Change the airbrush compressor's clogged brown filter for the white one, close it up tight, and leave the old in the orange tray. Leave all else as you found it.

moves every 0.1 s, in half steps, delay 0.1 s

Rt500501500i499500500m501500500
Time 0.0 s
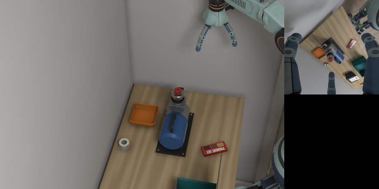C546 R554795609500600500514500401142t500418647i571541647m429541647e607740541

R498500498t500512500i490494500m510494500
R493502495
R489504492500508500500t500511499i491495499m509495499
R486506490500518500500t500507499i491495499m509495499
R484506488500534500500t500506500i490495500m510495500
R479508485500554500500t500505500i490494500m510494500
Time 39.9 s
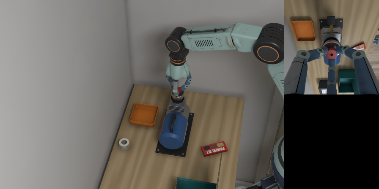C546 R518836584500600500571500430022t500482646i516509646m484510646e590747543

R502496498498506500500t500513494i486491492m515493492
R502496498498512500500t500504498i495497498m505498498
R502496498500532500500t500499500i501501500m499500500
R502498498500552500500t500497500i502502500m497501500
R502500498500560500500t500496500i504503500m496502500
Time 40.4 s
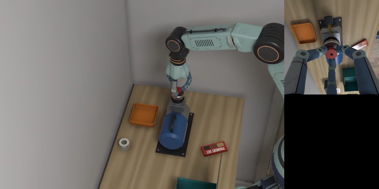C546 R518836584500600500554500416026t500479647i519510647m482511646e590747543

R500500500500560500500t500495500i504504500m494503500
R500502500500558498500t500495500m496502500
R500502500500554498500t500497500i502501500m498501500
R500502500500532500500
Rt500501500
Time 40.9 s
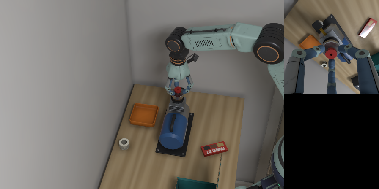C546 R518836584500600500510500400037t500473647i522513647m478513646e590747543

R500500500500502500500
hold
hold
Rt500505500i495497500m504497500
hold
Rt500506500i495497500
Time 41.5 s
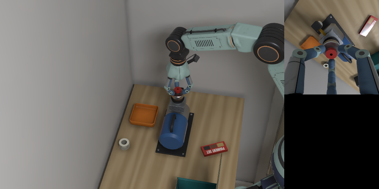C546 R518836584500600500509500400035t500475647i522512647m478513646e590747543

Rt500506500i495497500m504498500
Rt500500499i495497499m504498500
Ri499500499m504498500
Rt500508497i492495496m507496497
Rt500515494i485491491m514492492
R500500500500494500500t500520492i478488487m519489488
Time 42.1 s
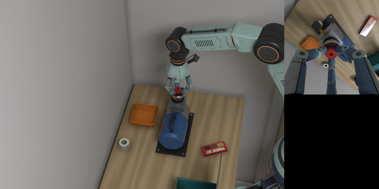C546 R518836584500600500509500400023t500480647i517509647m483510647e590747543

R500498500500466500500
R500496500500436500500
R500496498500414500500t500517492i480487488
R500494498500408500500i481486488
R500494498500438500500
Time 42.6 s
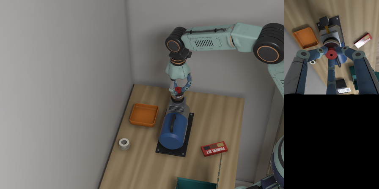C546 R518836584500600500563500422022t500481647i515510646m483509646e590747543

R500498500500478500500
hold
hold
R500484500t500512495i487490493m514493493
R502470500
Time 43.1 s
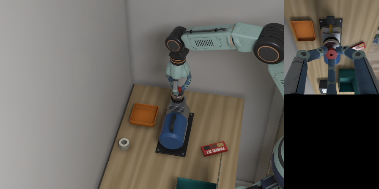C546 R518834584500600500570500429022t500481647i516510646m483509646e591747543

R518462501
R537464504500504500500
R568476510500512500500
R593492514500518500500
R599520513500522500500t500513494i485489491m514492492
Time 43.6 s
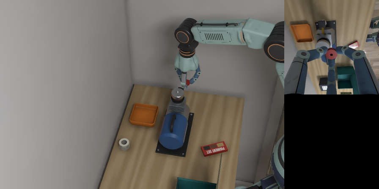C546 R532827586500600500565500424022t500481647i516509647m483510646e601742538

R589548512500524500500t500515493i483488490m516491491
R564576508500524498500t500516492i482487488m518489489
R541596506500524498500t500517492i481487488m519489489
R527608504500522498500
R521608503500520500500
